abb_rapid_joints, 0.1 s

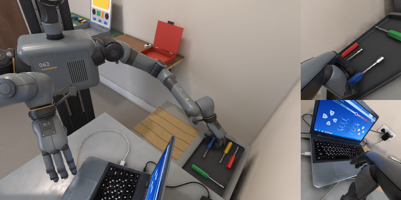R joints 71 61 -47 117 -117 92 -115, 500 -69 266, 0 0 -100, 100 0 0, 96, tips 17 -13 122, 29 106 123, 6 107 125, -18 107 121. L joints 3 61 -7 89 41 -54 35, 557 564 20, -1 -1 -100, -91 -41 1, 23, tips 17 -27 123, 25 -68 125, 6 -66 124, -13 -40 67. Torso joints 431. Base. Camera 862 -8 753, -65 39 -65, 47 88 6
T_ROB_R: MoveAbsJ [71.4,60.8,-46.8,117.1,-117.1,92.5,-114.6], vmax, fine, tool0;
T_ROB_R: g_MoveTo 96.0;
T_ROB_R: Set_thumb [16.8,-12.7,121.9];
T_ROB_R: Set_index [29.1,106.0,123.5];
T_ROB_R: Set_middle [5.6,107.0,124.6];
T_ROB_R: Set_ring [-18.0,106.8,121.1];
T_ROB_L: MoveAbsJ [3.2,61.1,-7.5,88.7,41.5,-54.4,34.8], vmax, fine, tool0;
T_ROB_L: g_MoveTo 23.4;
T_ROB_L: Set_thumb [16.8,-26.9,123.2];
T_ROB_L: Set_index [25.4,-68.0,124.7];
T_ROB_L: Set_middle [5.6,-65.6,124.5];
T_ROB_L: Set_ring [-13.1,-40.4,66.7];
Set_torso [431.3];
Set_base [0.0,0.0,0.0];

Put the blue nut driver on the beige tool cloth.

T_ROB_R: MoveAbsJ [71.5,60.7,-46.8,116.9,-117.2,92.5,-114.7], vmax, fine, tool0;
T_ROB_L: MoveAbsJ [3.2,61.0,-7.9,88.4,41.8,-54.6,34.6], vmax, fine, tool0;
T_ROB_L: g_MoveTo 5.4;
T_ROB_L: Set_thumb [16.8,-29.3,123.2];
T_ROB_L: Set_index [25.5,-63.7,124.6];
T_ROB_L: Set_middle [5.6,-60.7,124.5];
T_ROB_L: Set_ring [-13.1,-40.4,66.9];
